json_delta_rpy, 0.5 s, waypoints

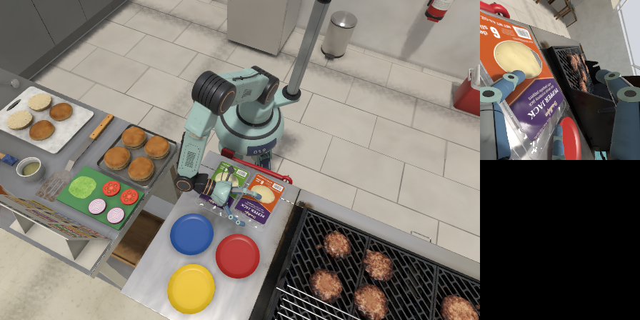R 379 -189 79, 57 77 -29, 77 -38 51, 128, tips 0 -68 147, 61 35 146, -70 35 145. Base. Camera 788 -457 1121, -48 24 -84, 37 93 5

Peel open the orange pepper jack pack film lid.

{"arm": {"position": {"x": -0.8, "y": 0.6, "z": 8.7}, "rotation": {"roll": -8.0, "pitch": -10.2, "yaw": 1.1}, "grip": 0.78, "thumb": {"thumb_x": 0.0, "thumb_y": 1.1, "thumb_z": 0.6}, "index": {"index_x": -6.0, "index_y": -3.0, "index_z": 1.0}, "middle": {"middle_x": 12.8, "middle_y": -1.0, "middle_z": 3.6}}, "base": {"forward": -0.1, "left": -0.1, "turn_left": 0.0}}
